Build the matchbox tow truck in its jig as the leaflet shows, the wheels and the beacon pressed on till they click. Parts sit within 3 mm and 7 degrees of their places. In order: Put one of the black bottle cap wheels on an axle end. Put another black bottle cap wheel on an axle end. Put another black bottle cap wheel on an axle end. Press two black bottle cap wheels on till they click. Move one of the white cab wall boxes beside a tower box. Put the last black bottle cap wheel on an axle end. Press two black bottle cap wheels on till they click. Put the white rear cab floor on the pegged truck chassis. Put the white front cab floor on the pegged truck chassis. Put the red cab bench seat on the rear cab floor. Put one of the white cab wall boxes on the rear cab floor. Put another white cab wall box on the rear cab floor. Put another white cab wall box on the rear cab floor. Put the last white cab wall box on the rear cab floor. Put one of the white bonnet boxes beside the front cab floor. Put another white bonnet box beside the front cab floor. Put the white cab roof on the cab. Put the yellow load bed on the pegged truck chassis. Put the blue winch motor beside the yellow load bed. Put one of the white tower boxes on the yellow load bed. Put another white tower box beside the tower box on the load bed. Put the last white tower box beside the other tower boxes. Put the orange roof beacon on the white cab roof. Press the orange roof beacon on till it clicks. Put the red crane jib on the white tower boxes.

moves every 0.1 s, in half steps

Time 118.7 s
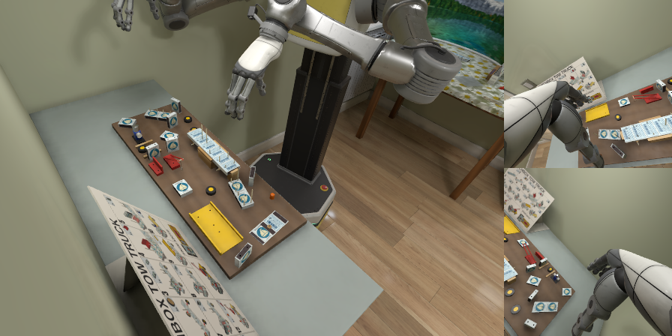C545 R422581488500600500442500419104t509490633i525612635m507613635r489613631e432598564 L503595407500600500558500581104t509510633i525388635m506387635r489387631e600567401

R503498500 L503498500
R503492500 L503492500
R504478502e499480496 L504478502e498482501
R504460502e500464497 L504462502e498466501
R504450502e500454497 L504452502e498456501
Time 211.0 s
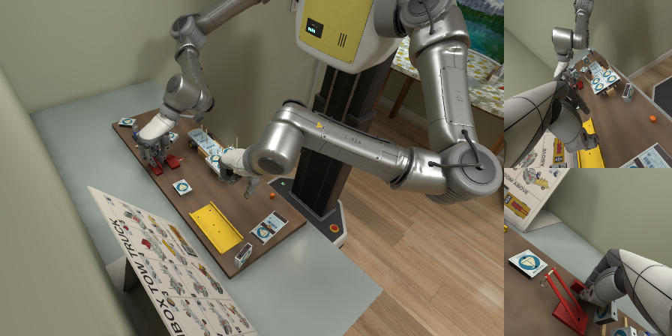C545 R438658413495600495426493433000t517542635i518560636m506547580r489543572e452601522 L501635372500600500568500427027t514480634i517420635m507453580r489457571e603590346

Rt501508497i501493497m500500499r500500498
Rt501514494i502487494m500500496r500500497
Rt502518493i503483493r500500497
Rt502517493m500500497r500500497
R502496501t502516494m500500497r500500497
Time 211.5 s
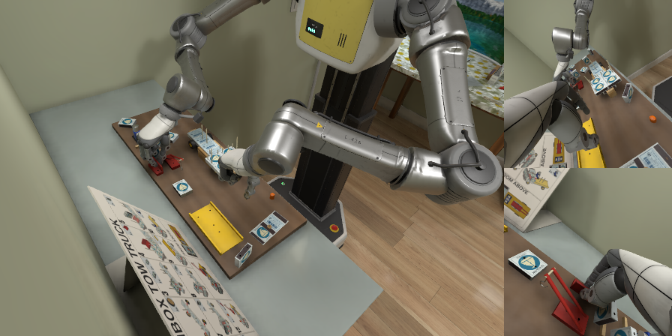C545 R438658413495600495426493433000t517544634i518559635m506548577r489543568e452601522 L501635372500600500568500427027t514480634i517420635m507453580r489457571e603590346

R502482501t501516494m500500497r500500497
R502464501500498500500t501516494m500500497r500500497e484478498
R505442503500488500500t501516494m500500497r500501497e475460504
R512424504500476500500t501516494m500500497r500501497e469448512
R522416503500462500500t501516494m500500497r500501497e466436520
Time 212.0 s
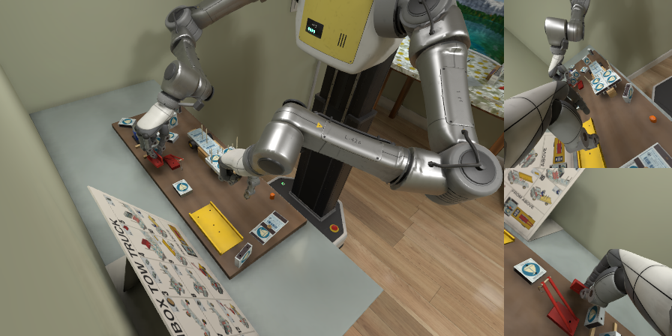C545 R439646413495600495432493427000t517544634i518559635m506548572r489544563e447594524 L501635372500600500568500427027t514480634i517420635m507453580r489457571e603590346

R532418503500450500500t501516494m500500497e464426523
R543422506500444500500t501516494m500500497r500501498e467424523
R551428507501442498500t501516494
R561434507501442498500t501516494r500502499
R570440505500442497500t501516494
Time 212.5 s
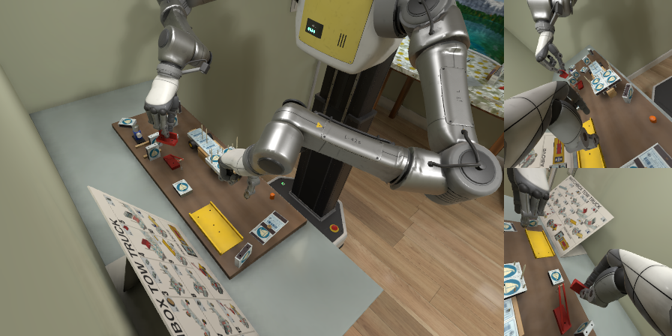C545 R451627414497600493475493403000t517544634i518559635m507548568r489546560e439575529 L501635372500600500568500427027t514480634i517420635m507453580r489457571e603590346

R577452506500442497500t501516494m500501499
R579462507501442498500t501516494
R583472507501442498500t501516494
R586484507500444497500t501516494
R587502508500444497500t501516494
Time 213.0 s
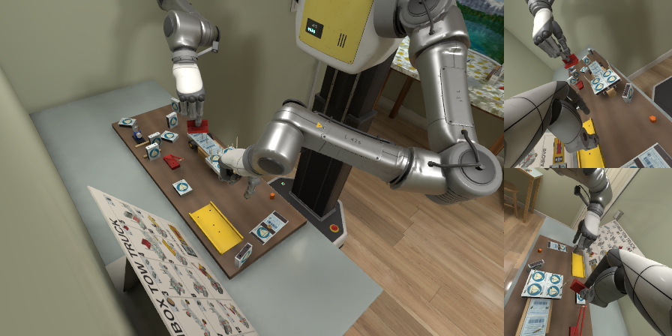C545 R472619416501600493527493404000t517544634i518559635m507549568r489547560e436561527 L501635372500600500568500427027t514480634i517420635m507453580r489457571e602590346

R583520507501444498500t501516494
R565546505501446498500t501516494
R545566502501452498500t501516494
R525574503501472498500t501516494e504518466
R510568503t501516494
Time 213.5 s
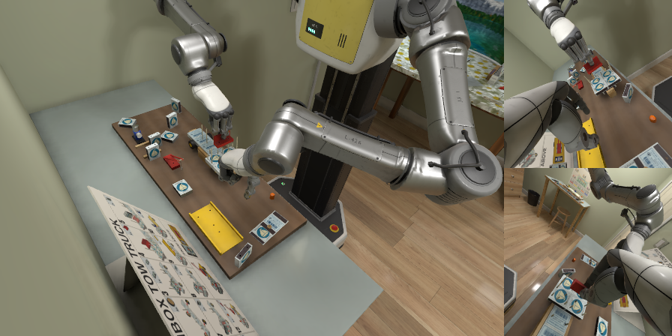C545 R487632416504600495564493424000t517544634i518559635m507549568r489547560e436561516 L501635372500600500568500427027t514480634i517420635m507453580r489457571e602590346

R502552504498498499500t501516494
R502534504t501516494
R502516504t501516494
Rt501516494
Rt501516494
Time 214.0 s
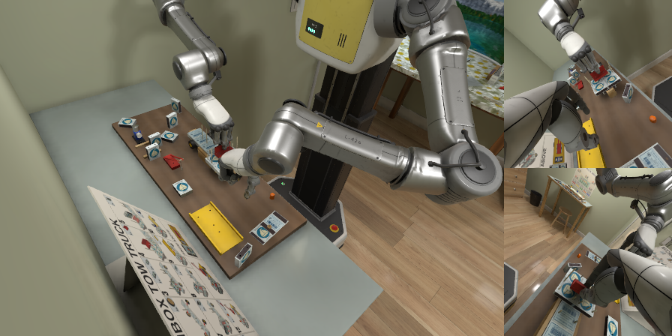C545 R487640417505600494565493424000t517544634i518559635m507549568r489547560e437567516 L501635372500600500568500427027t514480634i517420635m507453580r489457571e603590346

Rt501516494
Rt501516494
R500500503499504502500t501516494
R500502503499506502500t501516494
R500504503t501516494
R500504503498502499500t501516494
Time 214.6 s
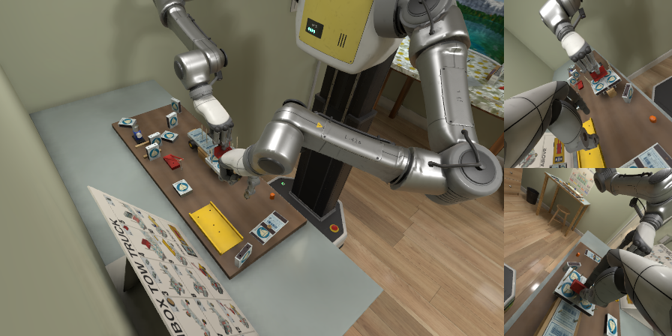C545 R487641417504600494563493423000t517544634i518559635m507549568r489547560e437568517 L501635372500600500568500427027t514480634i517420635m507453580r489457571e603590346

R502506504t501516494
R502506504t501516494
R502504501t501516494
R502506501t501516494
R502508501t501516494
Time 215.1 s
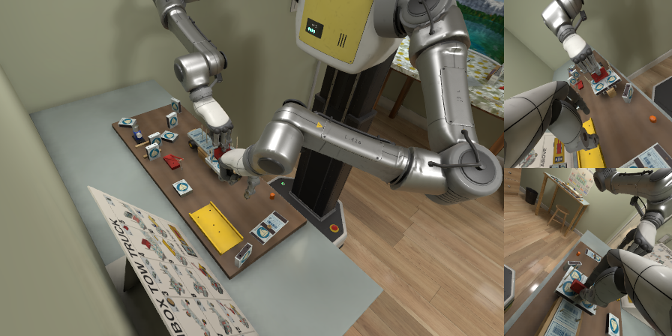C545 R487643417505600493562492422000t517544634i518559635m507549568r489547560e438570518 L501635372500600500568500427027t514480634i517420635m507453580r489457571e603590346

R502506501t501516494
R502502501t501516494
Rt501516494
Rt501516494
Rt501516494
Rt501512496i502488496 Lt500499500i500501500
Rt500504499i501496499 L500496503t501495500i500505500
